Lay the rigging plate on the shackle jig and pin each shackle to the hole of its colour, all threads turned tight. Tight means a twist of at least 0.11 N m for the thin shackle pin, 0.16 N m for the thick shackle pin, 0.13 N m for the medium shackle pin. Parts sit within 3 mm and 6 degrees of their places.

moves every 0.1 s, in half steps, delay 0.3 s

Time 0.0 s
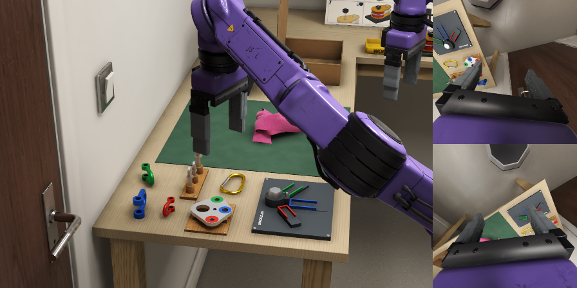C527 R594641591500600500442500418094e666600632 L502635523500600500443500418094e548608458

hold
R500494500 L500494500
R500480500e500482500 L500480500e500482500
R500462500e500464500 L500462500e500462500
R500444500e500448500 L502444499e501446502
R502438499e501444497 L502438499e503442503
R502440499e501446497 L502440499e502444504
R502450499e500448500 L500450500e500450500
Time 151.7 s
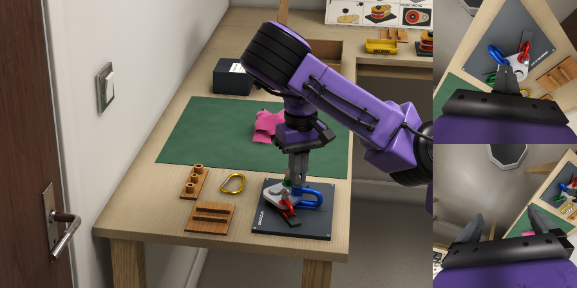C527 R629626613500600500411500453094e711584616 L544693590500600500403500475004e523598519

L500500500502636499500e478544485
L501500502500636500500
L501500502500636500500e485534491
L501500502500636500500
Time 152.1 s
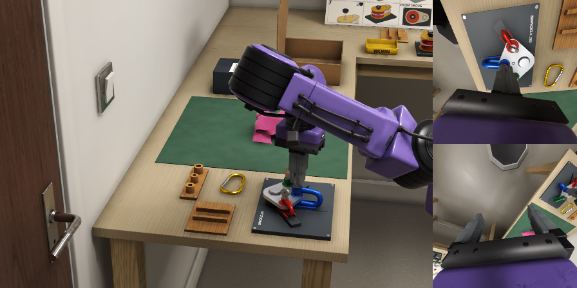C527 R629626613500600500412500453094e711584616 L544693590500600500417500555004e518606517

L500500500502634499500
L500500500502636499500e490532491
L500500500502636499500
L500500500500636500500
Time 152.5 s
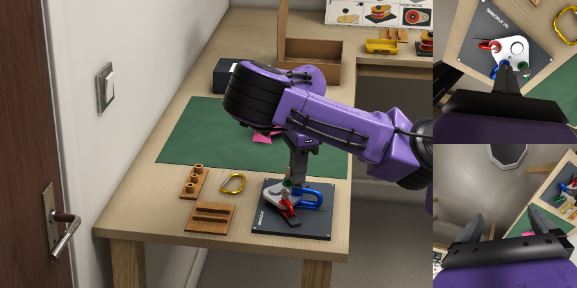C527 R629626613500600500412500453094e711584616 L544693590500600499496501600004e516613515

L500500500500636500500
L500500500500636500500e494522496
L500500500500636500500
L500500500500636500500
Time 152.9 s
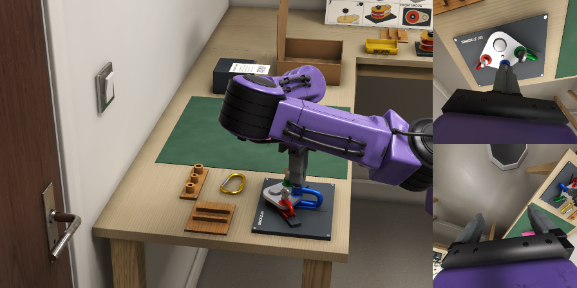C527 R629626613500600500412500453094e711584616 L544693590500600500563500577004e514617514

L500500500500628500500
L500500500500590500500
L500500500500544500531e497512497
hold
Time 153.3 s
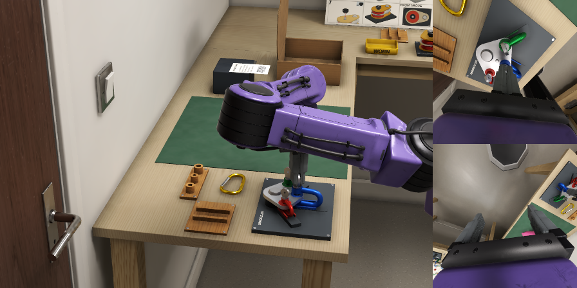C527 R629626613500600500411500453094e711584616 L544693590500600500600500495004e513621514

hold
hold
hold
hold
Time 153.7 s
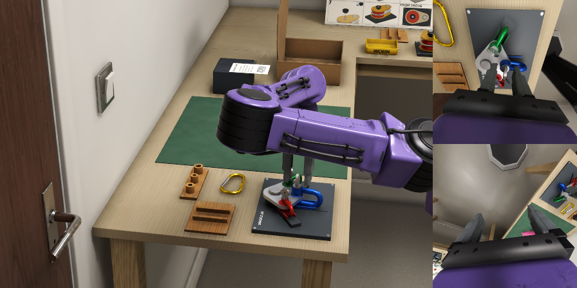C527 R629626613500600500412500453094e711584616 L544693590500600500594500466035e513622514

L500500500500456500500
L500500500500412500500
L500500500500378500500
L500500500501372502500e503484501
L500500500501370502500
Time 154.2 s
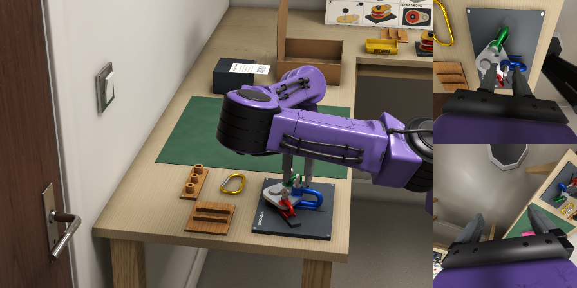C527 R629626613500600500412500453094e711584616 L544693590500600500598500479035e513621514

L500500500501370502500
L500500500500370500500
L500500500502370499500e507478501
L500500500500370500500
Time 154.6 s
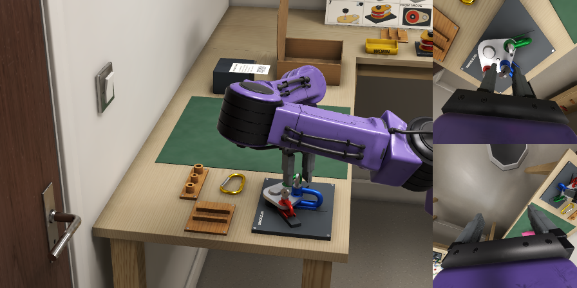C527 R629626613500600500411500453094e711584616 L544693590500600500589500545035e514619514

L500500500500370500500e506480504
L500498500500370500500
L500500500500370500500
L500500500500372500500e512470508
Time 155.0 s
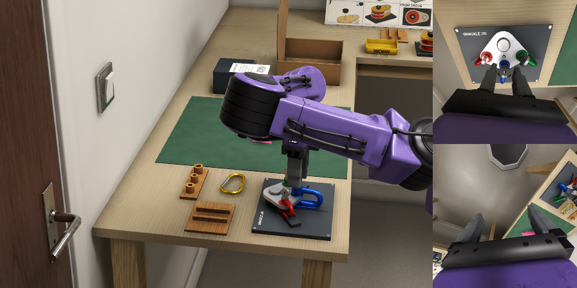C527 R629626613500600500412500453094e711584616 L544693590500600500520500598035e515613515

L500500500500378500500
L500500500500416500500
L500500500500456500465
hold
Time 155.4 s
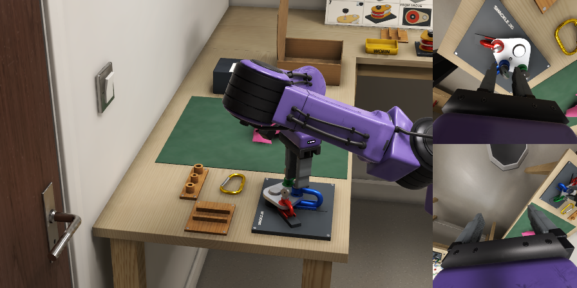C527 R629626613500600500411500453094e711584616 L544693590500600500444500583035e517608516

hold
hold
hold
hold
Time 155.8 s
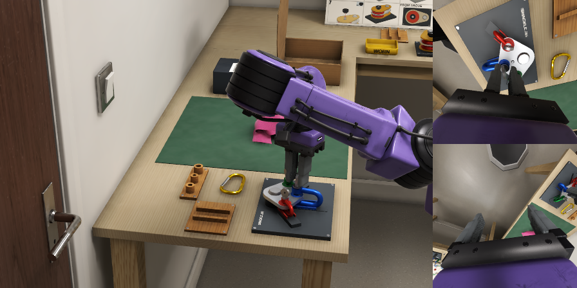C527 R629626613500600500411500453094e711584616 L544693590500600500423500563005e518607516

L500500500500546500500e493516494
L500500500500592500500
L500500500500626500500
L500500500500632500500e486534493
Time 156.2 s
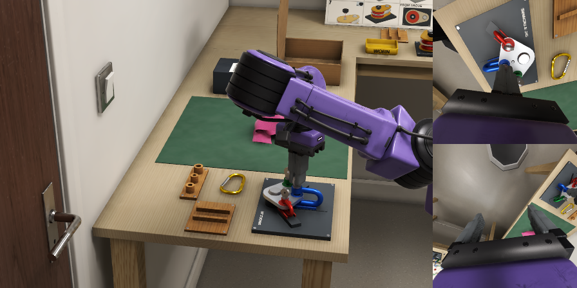C527 R629626613500600500412500453094e711584616 L544693590500600500423500564004e518607516

L500500500500632500500
L500500500501628502500
L500500500501602502500
L498500501501572502500
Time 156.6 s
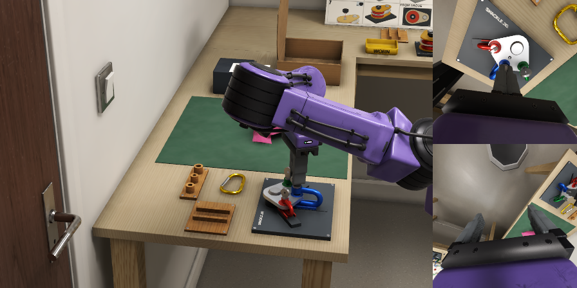C527 R629626613500600500411500453094e711584616 L544693590500600500496500600004e515613515

L498500501500550500500
L498500501500542500500
L498500501501542502500e496514495
L498500501501540502500
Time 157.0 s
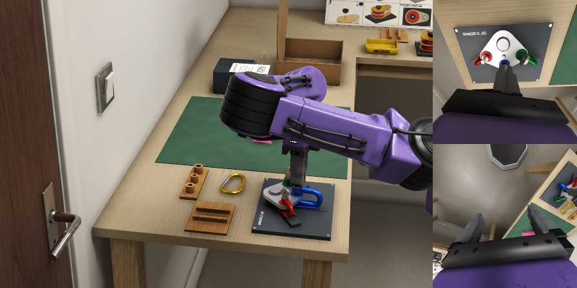C527 R629626613500600500411500453094e711584616 L544693590500600500543500590004e515615515

L498500501501532502500
L498500501501524502500
L500500500500492500500
hold
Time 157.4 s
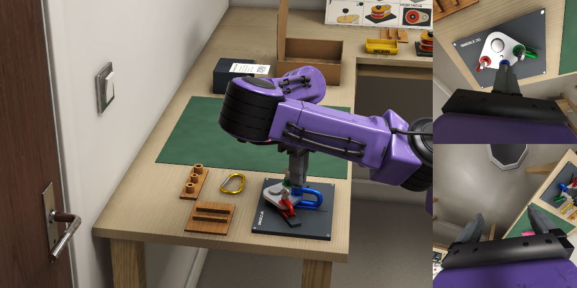C527 R629626613500600500412500453094e711584616 L544693590500600500566500575004e514617514

hold
hold
hold
L498500501500488500500
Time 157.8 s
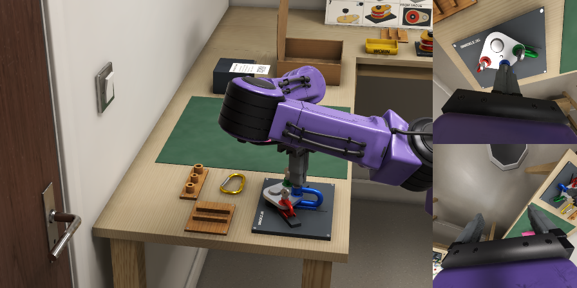C527 R629626613500600500412500453094e711584616 L544693590501600500563500577004e514617514

L498500501500478500500
L498500501500478500500
L498500501501488502531
hold
hold
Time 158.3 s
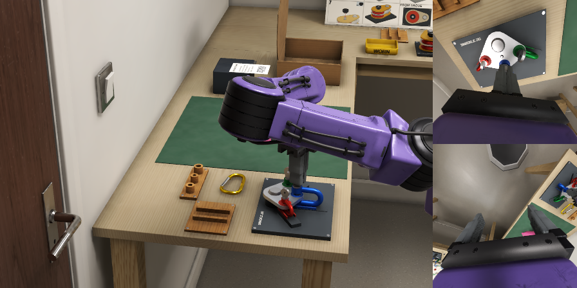C527 R629626613500600500412500453094e711584616 L544693590501600499557500582004e514616515

hold
hold
hold
L500472500
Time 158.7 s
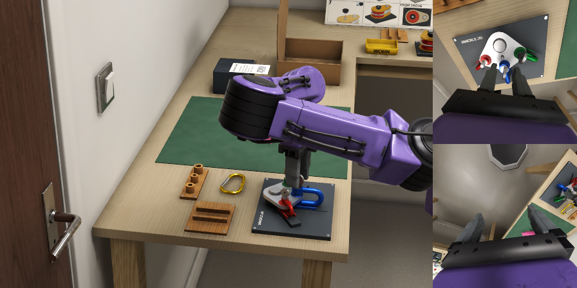C527 R629626613500600500412500453094e711584616 L544693590500600500554500584035e514616515

L502442499
L512406493
L524394485500500500540e510470478
L529402481500500500540
L527426482497500499540
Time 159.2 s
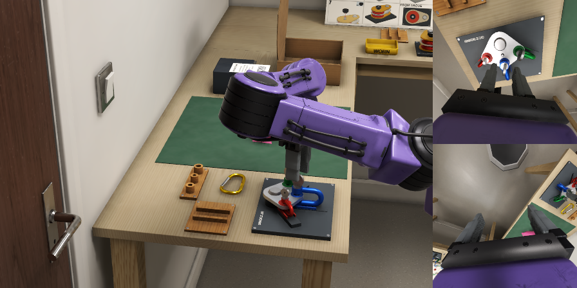C527 R628626613500600500411500453094e711584616 L544687590500600500554500584035e515615514

L517458488497500499519
hold
hold
L500500500
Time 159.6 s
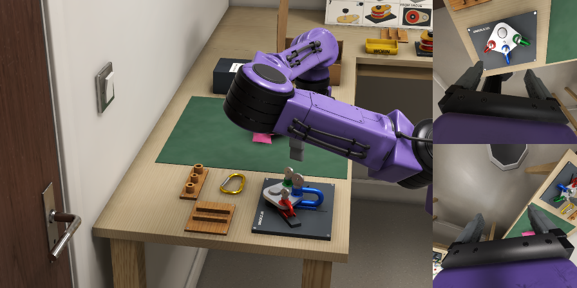C527 R629626613500600500411500453094e711584616 L549671586500600500554500584094e517609509

hold
hold
hold
hold
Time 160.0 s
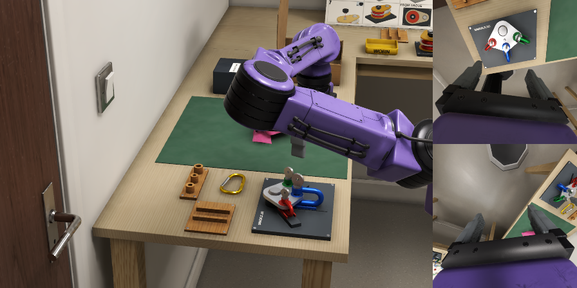C527 R629626613500600500412500453094e711584616 L549670586500600499554500584094e517609509

hold
hold
hold
hold
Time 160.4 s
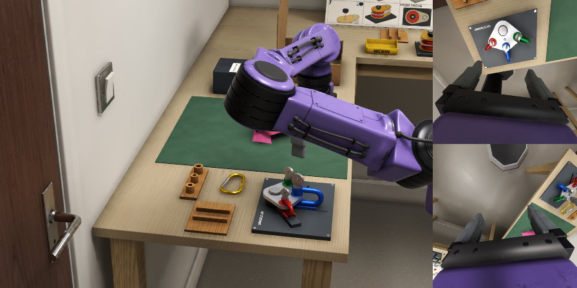C527 R629626613500600500412500453094e711584616 L549670586500600499554500584094e517609509

hold
hold
hold
hold
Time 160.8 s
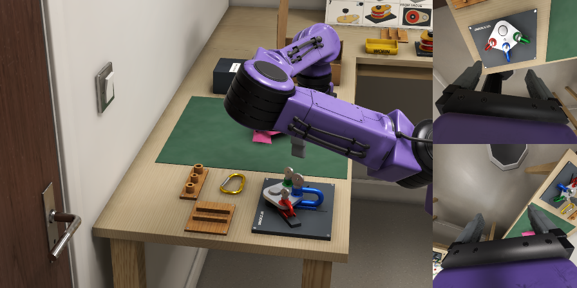C527 R629626613500600500412500453094e711584616 L549670586500600499554500584094e517609509

done
